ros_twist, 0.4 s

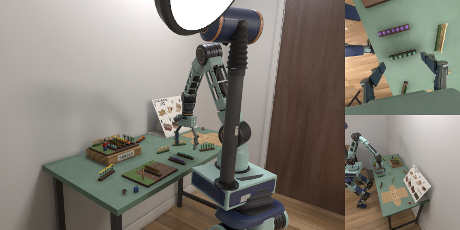R 437 -36 73, 0 0 -100, 92 39 0, 115. Base. Camera -677 740 554, 83 -51 -22, -51 -86 3

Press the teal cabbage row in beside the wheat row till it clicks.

twist: {linear: {x: 0.000, y: 0.000, z: -0.040}, angular: {x: 0.00, y: 0.00, z: 0.00}}
gripper: {position: 0.115}
cmd_vel: {linear: {x: 0.000, y: 0.000}, angular: {z: 0.000}}
